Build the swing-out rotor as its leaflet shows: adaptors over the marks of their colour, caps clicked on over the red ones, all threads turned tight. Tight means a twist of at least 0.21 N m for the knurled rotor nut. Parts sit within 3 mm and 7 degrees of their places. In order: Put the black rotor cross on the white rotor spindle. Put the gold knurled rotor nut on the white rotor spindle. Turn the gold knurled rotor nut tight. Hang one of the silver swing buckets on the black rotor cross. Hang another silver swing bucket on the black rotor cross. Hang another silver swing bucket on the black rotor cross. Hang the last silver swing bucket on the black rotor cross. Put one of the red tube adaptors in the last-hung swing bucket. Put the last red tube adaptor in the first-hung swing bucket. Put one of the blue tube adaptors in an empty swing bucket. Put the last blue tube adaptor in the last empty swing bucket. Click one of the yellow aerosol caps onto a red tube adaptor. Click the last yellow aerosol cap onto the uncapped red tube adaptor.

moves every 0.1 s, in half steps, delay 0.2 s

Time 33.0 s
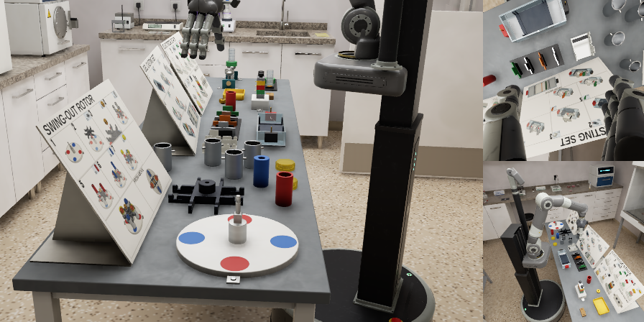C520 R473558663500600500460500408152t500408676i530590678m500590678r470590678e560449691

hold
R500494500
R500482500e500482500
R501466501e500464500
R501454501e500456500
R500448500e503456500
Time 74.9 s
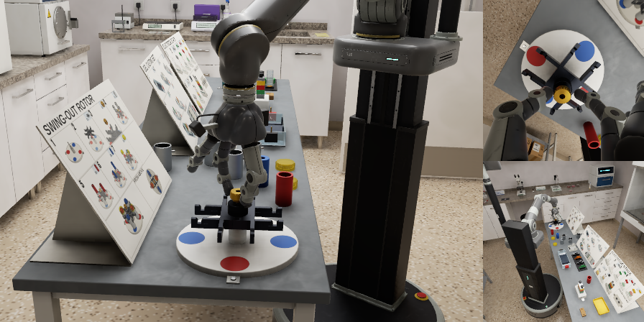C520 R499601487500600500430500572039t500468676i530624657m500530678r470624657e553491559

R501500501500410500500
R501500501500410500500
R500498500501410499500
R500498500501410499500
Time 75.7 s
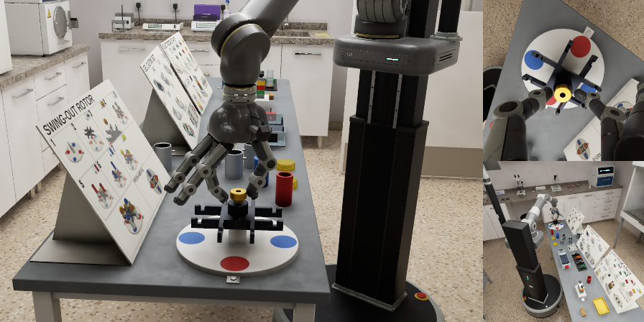C520 R499600487500600500418500443039t500468676i530625657m500530678r470624657e546490563

R500500500500408500500
R501500501500410500500e480504511
R500500500500410500500
R500500500500410500500
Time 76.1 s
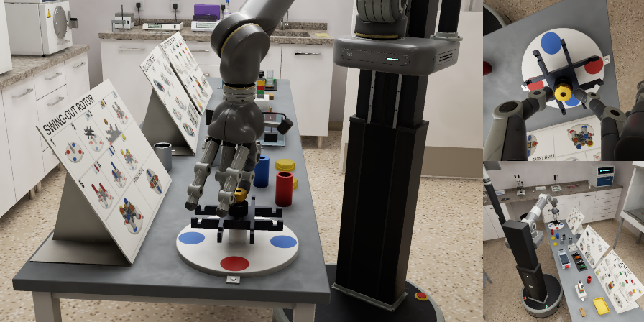C520 R499600487500600500474500403039t500468676i530625657m500530678r470624657e542490566

R500498500500410500500
R500498500500410500500
R500500500500410500500
R500500500500410500500
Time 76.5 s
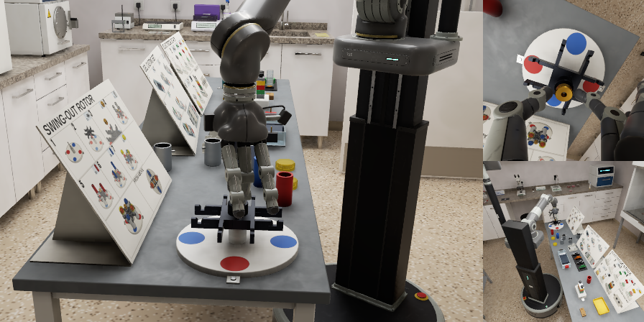C520 R499600487500600500543500410039t500468676i530625657m500530678r470624657e539491568

R500498500500410500500
R499498501501410501500
R499500501500410500500
R501500499500410500500
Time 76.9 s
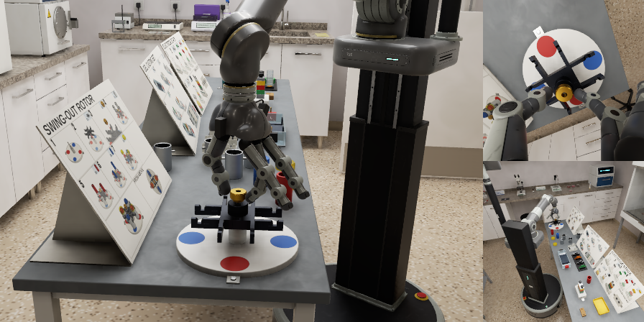C520 R499600487500600500591500459039t500468676i530625657m500530678r470624657e537492569

R500500500500414500500
R500500500500422500500t500505500m500496500
R500500500500442500500t500506500m500495500
R500500500500464500500m500495500
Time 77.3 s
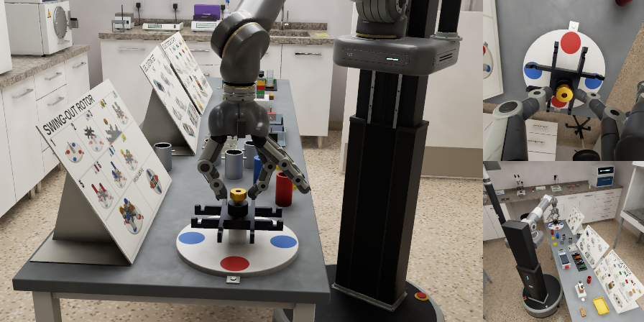C520 R499600487500600500597500523037t500469676i530625657m500529678r470624657e535493571

R500500500500482500500t500506500m500499500
Rt500506500m500501500
Rt500506498i500499501m500490497r500500501
Rt500516493i500495505m500471489r500496504
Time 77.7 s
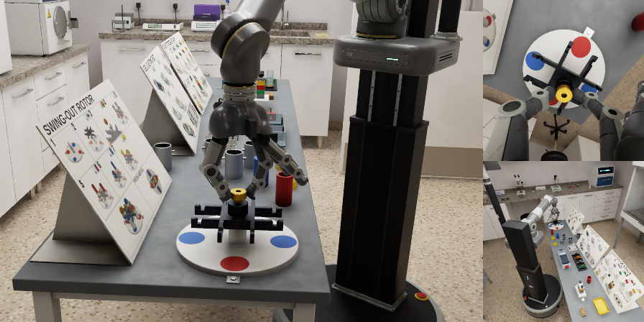C520 R499600487500600500592500540029t500475676i530625657m500527678r470624657e535494571

R501498501500504500500t500526487i500493506m500456478r500493506
R500498500500514500500t500530485i500493506m500453474r500493506
R500498500500526500500i500492506r500492506
R500496500500550500500i500492506m500453475r500492506
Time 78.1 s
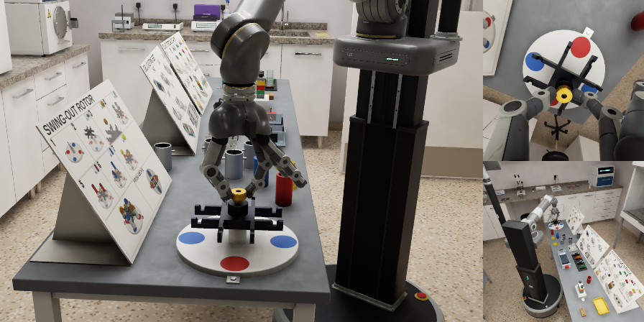C520 R499600487500600500594500535024t500477675i530618662m500524678r470619662e535494571

R501498499500572500500i500492506r500492506e506496497
R500498497499584501500i500492505r500492505
R499498499499590501500i500493505r500492505
R499498499500590500500i500494503r500493504
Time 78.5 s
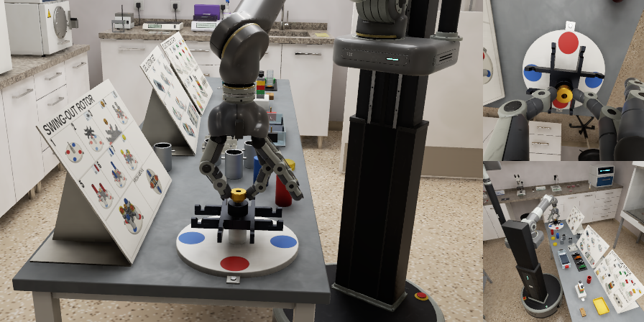C520 R499600487500600500599500486024t500477675i530609669m500525678r470609669e536493570

R499498499500590500500i500496502r500493504
R497498497501592501500i500499500
R497498497501592501500i500496502r500496502
R497498497500590503500
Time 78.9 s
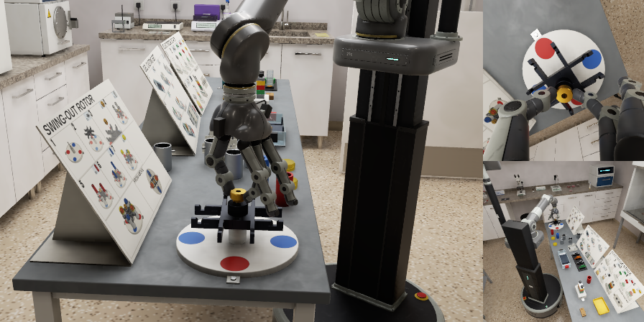C520 R499600487501600500567500425024t500477675i530603673m500524678r470601674e539492568

R496498498499590501500i500495502r500497501
R496498498500592500500e509498497
R496498498500590500500t500530486i500497501m500454475r500497501
R494498500501590501500i500497501r500497501
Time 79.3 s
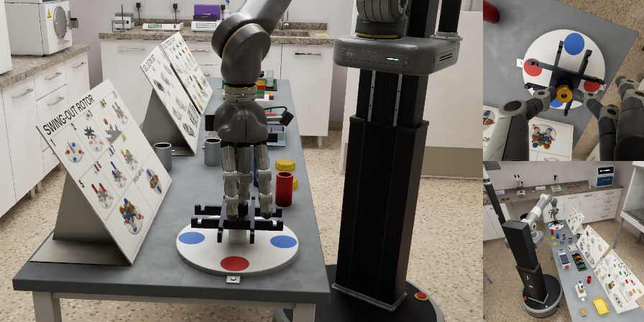C520 R500600487501600500502500400024t500477675i530598675m500524677r470597675e541491567

R494498500501590501500
R494498500501592501500
R494498500499592501500
R493498501499590501500
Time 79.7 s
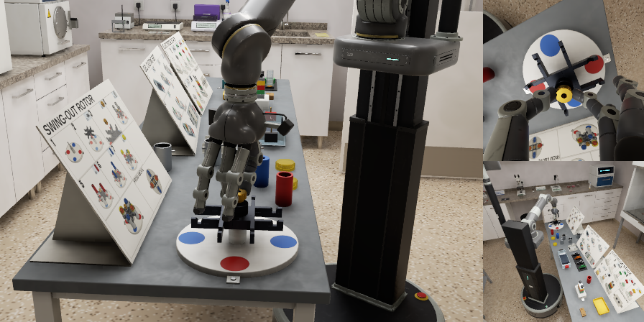C520 R500600486500600500437501422024t500476675i530595676m500524677r470594676e544491564

R494498503500590500500
R494498503501592501500
R494498503501592501500
R494498503500590500500
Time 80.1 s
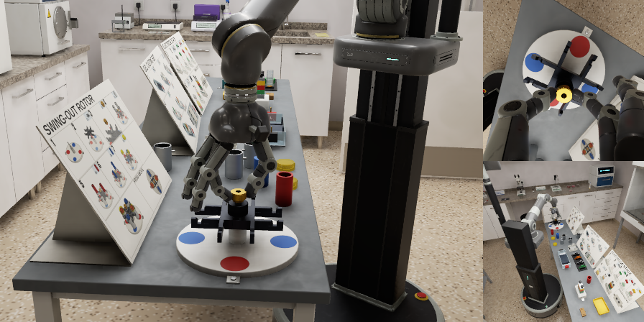C520 R500601486500600500402500481024t500476675i530595676m500524677r470594676e548490562

R496498504500590500500
R494498505500592500500
R496498504500592500500
R496498504500592500500
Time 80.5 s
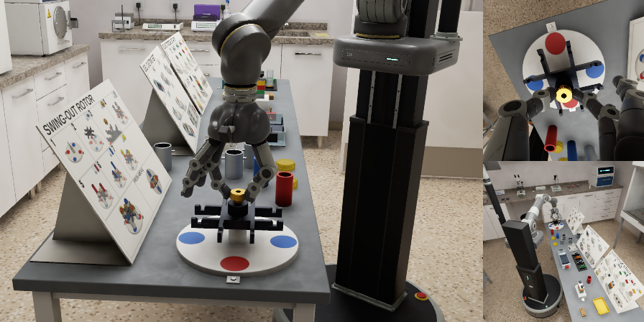C520 R499601486500600500418500557024t500476675i530595676m500524677r470594676e552490560

R497498506500590500500e509502492
R497498506501590501500
R497498506501590501500
R498498504500588500500
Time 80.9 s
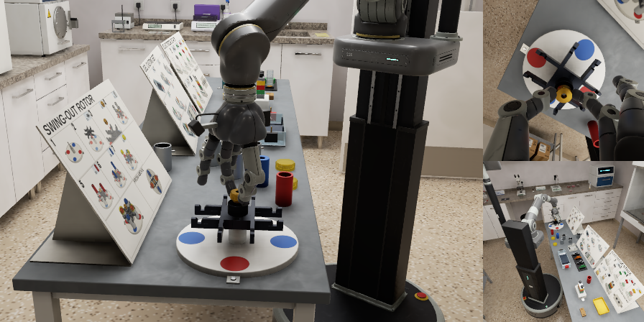C520 R499601486500600500465500594024t500476675i530595676m500524677r470594676e555491558

R498498504500580500500
R498498504500558500500
R498498504500536500500
R500498503500518500500
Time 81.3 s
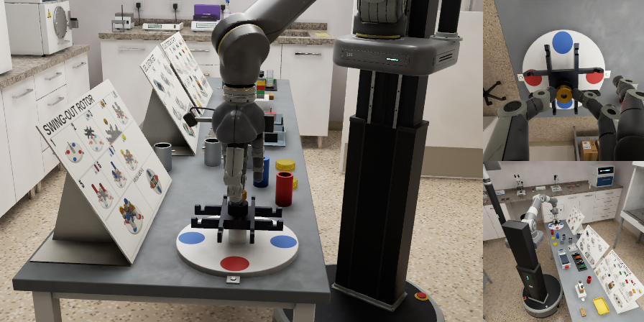C520 R499601486500600500522500597024t500476675i530595676m500524677r470594676e558493556

hold
hold
Rt500523490m500464483
Rt500508497m500487496
Rt500499500m500501500
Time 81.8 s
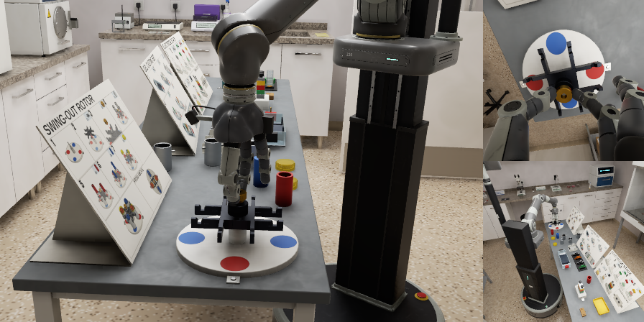C520 R499600486500600500530500595027t500474676i530595676m500525678r470594676e558493555

Rt500498500m500502500
Rt500498500m500503500
Rt500497500m500503500
Rt500495500i500514493m500504500r500514493
Rt500495500i500517491r500520489
Rt500497500i500516490r500522486
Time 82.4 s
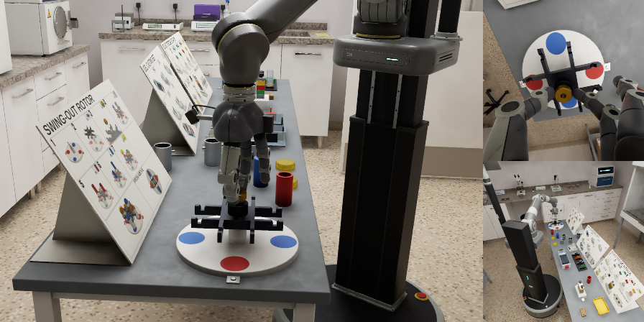C520 R499600487500600500530500595035t500471676i530598675m500529678r470597675e558493556

Ri500516489r500516489
R500500500500498500500i500513490r500511491
R500500500500488500500i500509493r500506495
R500500500500474500500i500503497r500502498
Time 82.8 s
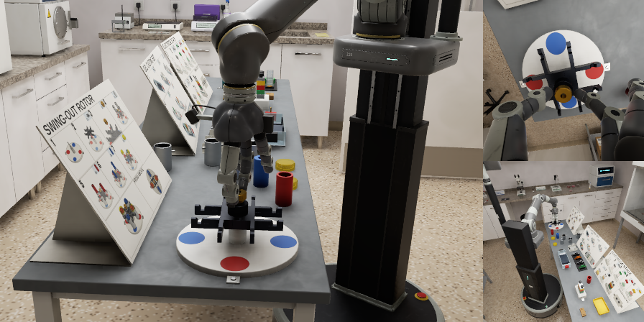C520 R499600487500600500529500596039t500468676i530621660m500530678r470622659e558493556

R500500500500450500500i500504496
R500500500500428500500r500505496
R500498500500416500500i500505496
R499498501500410500500i500503497r500503497
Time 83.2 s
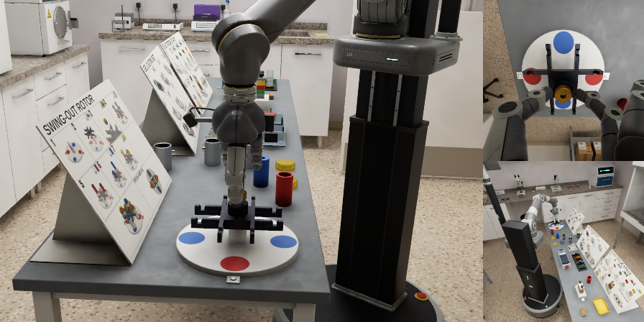C520 R499601487500600500493500600039t500468676i530621660m500530678r470622659e557492557

R500498500500410500500i500503497
R500500500500410500500i500501499
R500500500500408497500
R500500500500410497500
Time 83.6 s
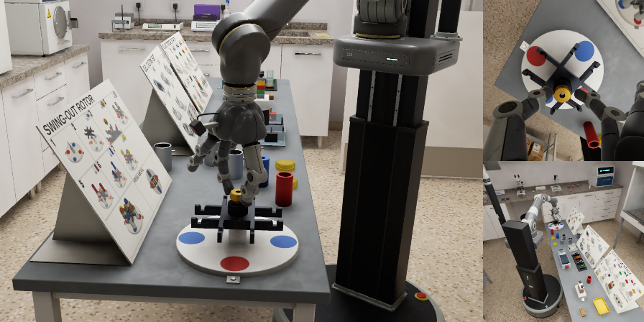C520 R499600487499600500430500572039t500468676i530625657m500530678r470625657e553491559

R500500500500410500500
R501500501500410500500
R501500501500410500500
R499500501500410500500
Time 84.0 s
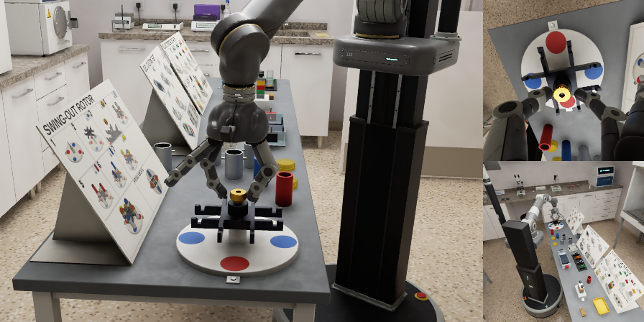C520 R499600487500600500400500510039t500468676i530625657m500530678r470625656e549490561

R500500500500410500500
R500498500500410500500
R500498500500410500500
R500500500501410499500
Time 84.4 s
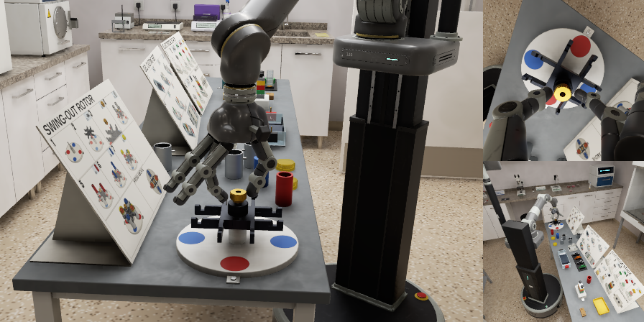C520 R499600487499600500418500443039t500468676i530625657m500530678r470625656e546490563

R499500501501410499500
R500500500500410500500e480502513
R501500501500410500500
R500500500500410500500
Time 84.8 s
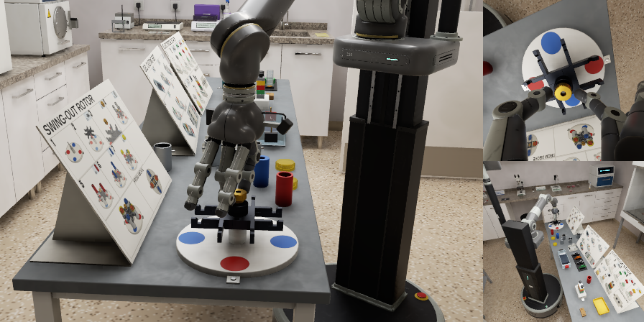C520 R499600487500600500474500403039t500468676i530625657m500530678r470625656e542491566

R500500500500410500500
R500500500500408500500
R499500501500410500500
R499500501500410500500
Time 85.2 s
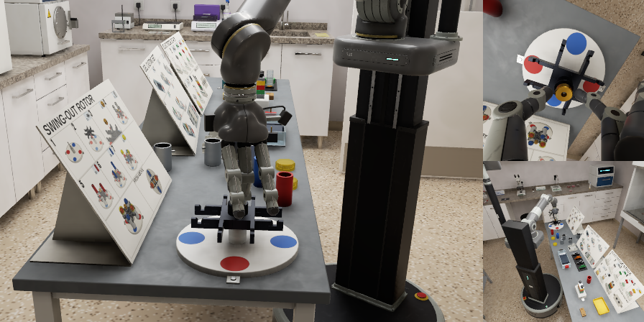C520 R499600487500600500543500410039t500468676i530625657m500530678r470625656e539491568

R501500499500410500500
R500500500500410500500
R500500500500410500500
R500500500500410500500
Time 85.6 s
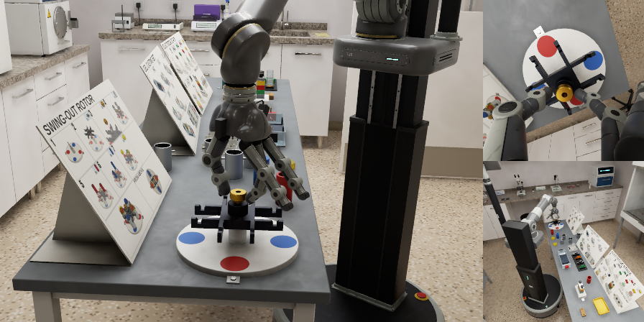C520 R499600487500600500591500459039t500468676i530625657m500530678r470625656e537492570

R500500500500414500500
R500500500500422500500t500504500m500496500
R500500500500442500500t500505500m500495500
R500498500500464500500t500505500
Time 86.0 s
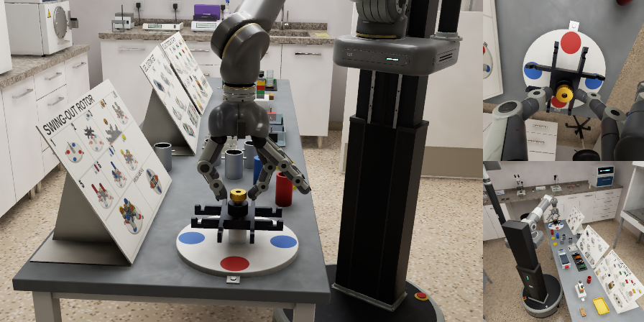C520 R499600487500600500597500523038t500468676i530625657m500530678r470625656e535493571

R500498500500484500500t500505500m500495500
Rt500505500m500499500
R499500501500500500500t500502500m500501500
Rt500510496i500497503m500482493r500496503
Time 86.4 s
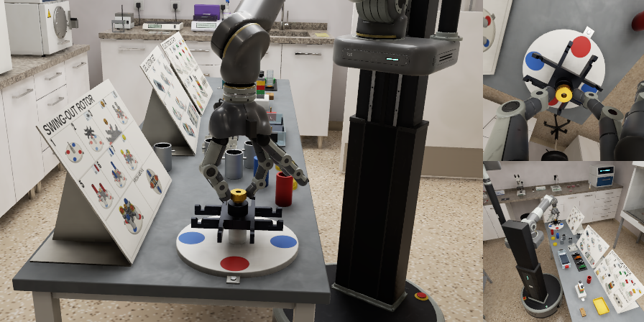C520 R499600487500600500592500540029t500474676i530625657m500526678r470625656e534494571

R500500500500502500500t500521491i500493506m500464484r500493506
R500500500500514500500t500530486i500493506m500453475r500493506
R500498500500528500500i500492506r500492506
R500498500500550500500i500492506r500492506
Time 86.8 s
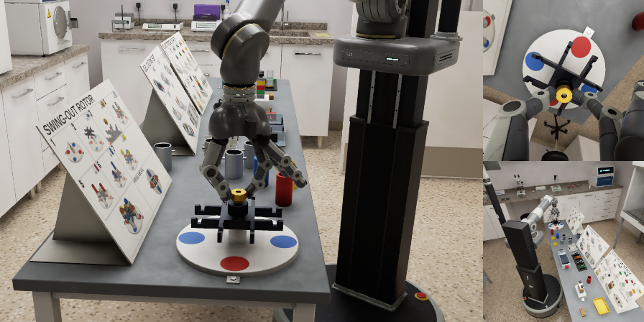C520 R499601487500600500593500536025t500476675i530619662m500524677r470619661e534494571

R499498499500572500500i500492506r500492506
R499498499500584500500t500529486i500492505r500492505
R499498499500590500500i500492505r500492505e506498495
R499498499500590500500i500492505r500492505
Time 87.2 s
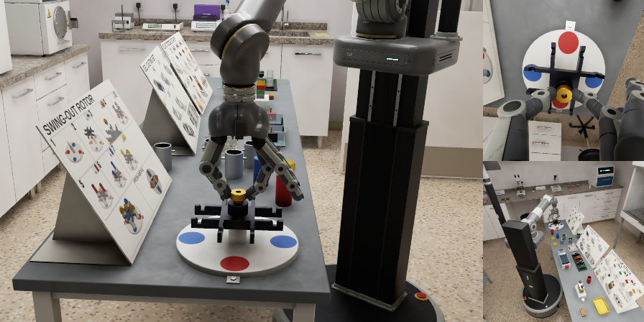C520 R499601487500600500599500486024t500476675i530610669m500524677r470610669e536493570

R499498499500590500500i500492505r500492505
R499498499501592501500i500494503r500492504
R497498497501592501500
R496498498499590501500
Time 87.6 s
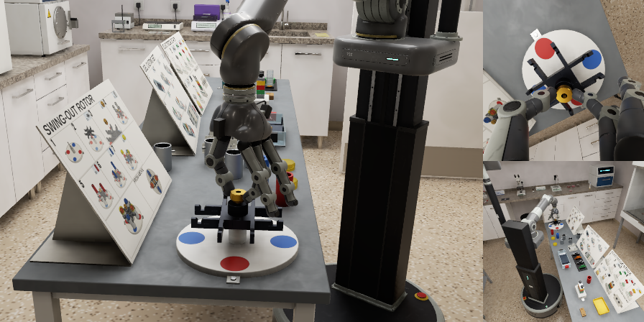C520 R499601487501600500567500425024t500476675i530600674m500524677r470600674e538492568

R496498498499590501500i500497501r500497501
R496498498501592501500
R496498498501592501500i500496501
R494498500499590501500
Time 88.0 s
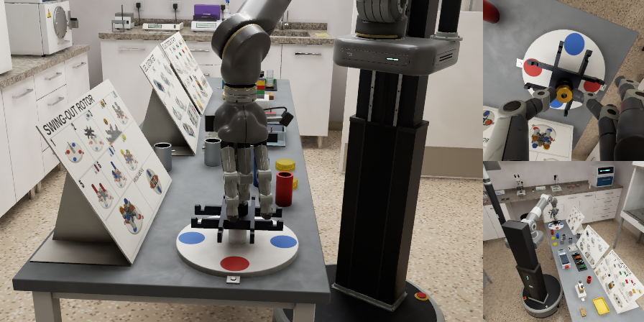C520 R500601487500600500502500400024t500476675i530597675m500524677r470595676e541491566

R494498500499590501500
R494498500500590500500
R493498501500592500500e506502492
R493498501501592501500
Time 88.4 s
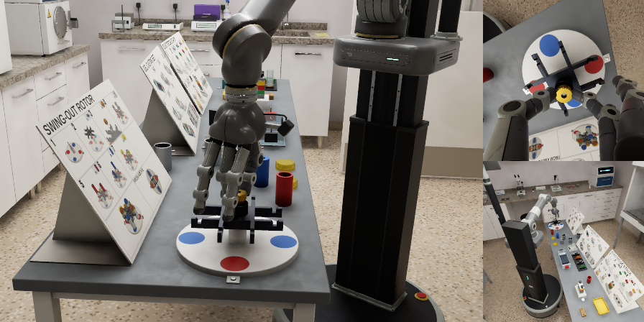C520 R500601486500600500438500422024t500476675i530594676m500523677r470595676e545490564

R494498503501590501500
R494498503500590500500
R494498503500592500500
R494498503500592500500
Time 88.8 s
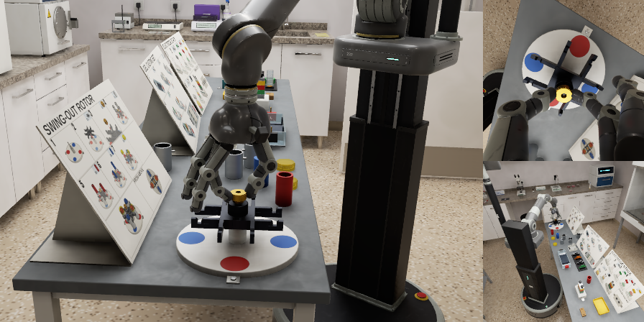C520 R500601486500600500402500481024t500476675i530594676m500523677r470595676e547490562

R496498504500590500500
R496498504500590500500
R496498504501592501500
R496498504501592501500
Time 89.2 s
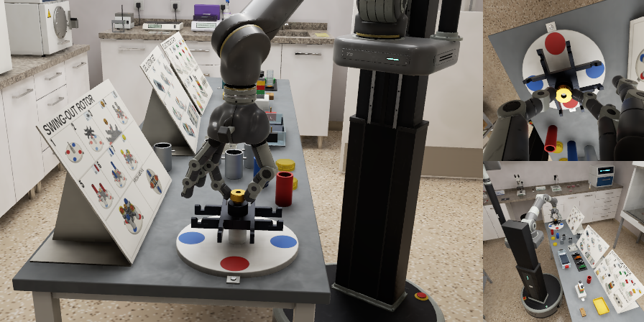C520 R499601486500600500413501549024t500476675i530594676m500523677r470595676e551491560

R497498506500590500500
R497498506500590500500
R498498504500590500500
R498498504500588500500
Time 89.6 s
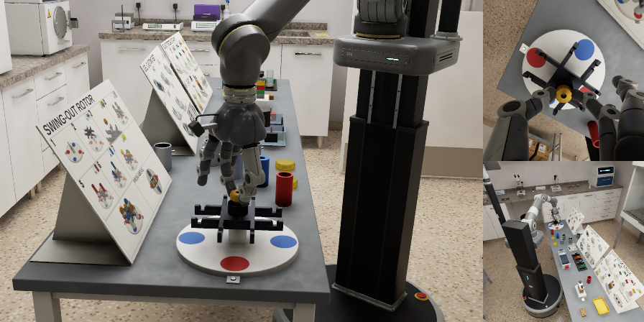C520 R499601486500600500465500594024t500476675i530594676m500523677r470595676e555492557

R498498504500580500500
R498498504500560500500
R500498503500536500500
R500498503501516501500
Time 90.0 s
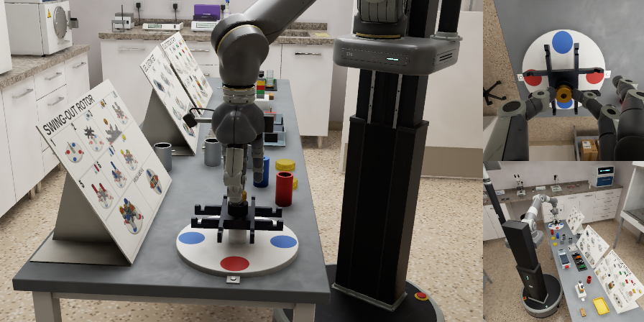C520 R499601486500600500523500597024t500476675i530594676m500523677r470595676e558493556

hold
R500498503500500500500
hold
Rt500523491m500465484
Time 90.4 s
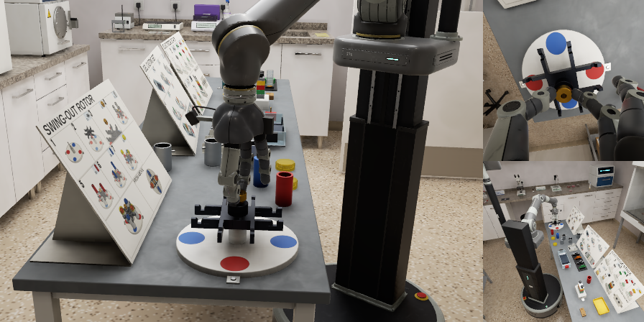C520 R499601486500600500530500595024t500476675i530594676m500523677r470595676e559493555

Rt500508497m500487496
Rt500499500m500501500
Rt500498500m500502500
R499500501t500498500m500503500
Rt500497500m500503500
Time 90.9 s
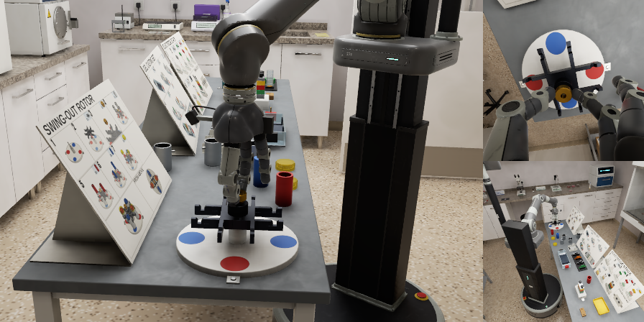C520 R499601487500600500530500595029t500473675i530594676m500525678r470595676e559493555

Ri500502499r500502499
hold
Rt500498500i500513493m500502500r500514493
Ri500516491r500520489
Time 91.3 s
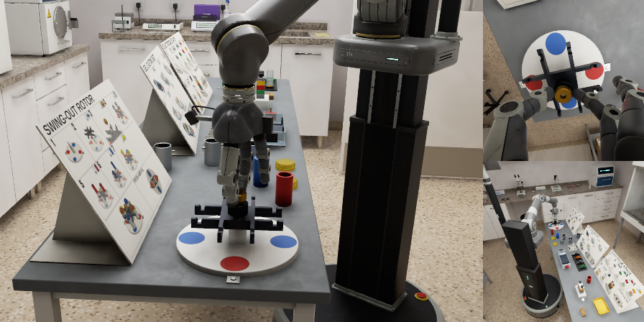C520 R499601487500600500530500595034t500470675i530595675m500528678r470596676e559493555

R500500500500498500500t500498500i500521488r500519488
R500500500500488500500i500514491m500501500r500514490
R500500500500474500500i500511492r500510492
R500498500500450500500i500507494r500507494
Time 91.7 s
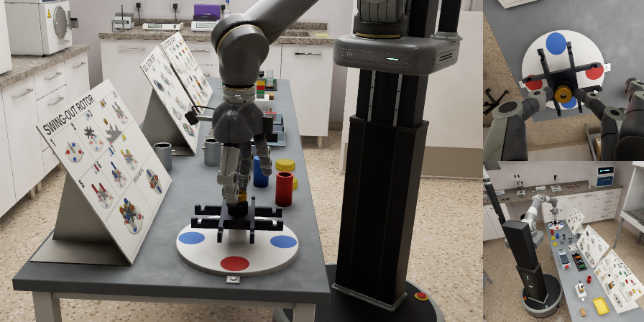C520 R499601487500600500526500597038t500468676i530617663m500529678r470617663e558493555

R500500500500428500500
R500500500500416500500
R500500500500410500500e475492515
R501498501500410500500i500501499
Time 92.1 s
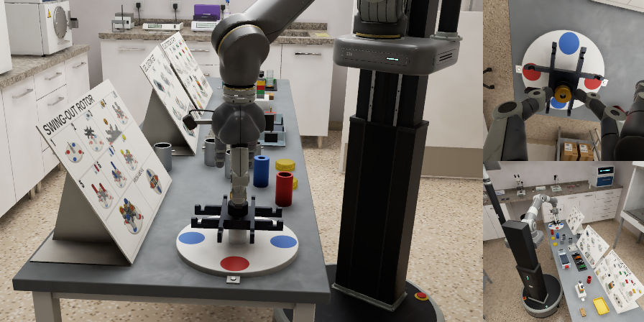C520 R499601487500600500476500597038t500468676i530624658m500530678r470624657e556492557

R499498501499410499500
R500500500499410499500
R500500500500410500500
R500500500500410500500
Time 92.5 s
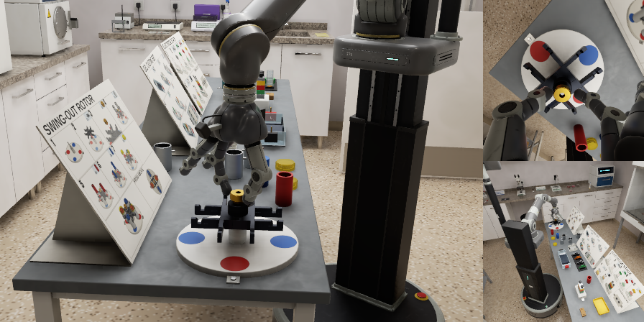C520 R499601487500600500419500558038t500468676i530625657m500530678r470624657e551491560

R501500499500410500500
R500500500501410499500
R500498500501408499500
R501500501500410500500
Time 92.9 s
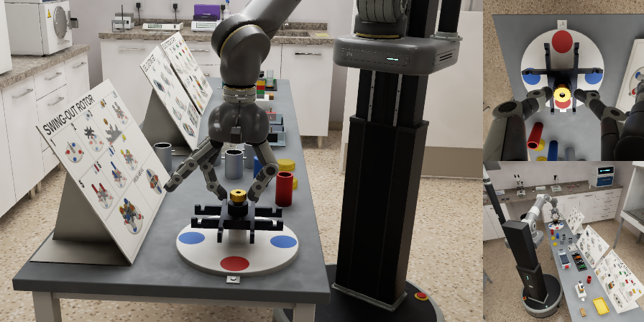C520 R499601487500600500400500492038t500468676i530625657m500530678r470624657e548491562

R501500501500410500500
R501500501500410500500
R499500501500410500500
R500500500500410500500
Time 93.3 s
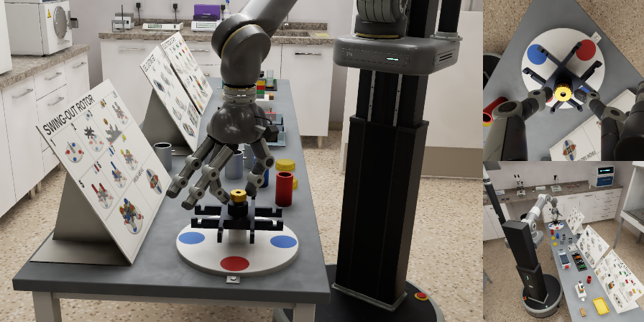C520 R499601487500600500429500429038t500468676i530625657m500530678r470624657e545490564

R500500500500410500500
R500500500501410499500
R500500500501410499500
R497500500500410500500
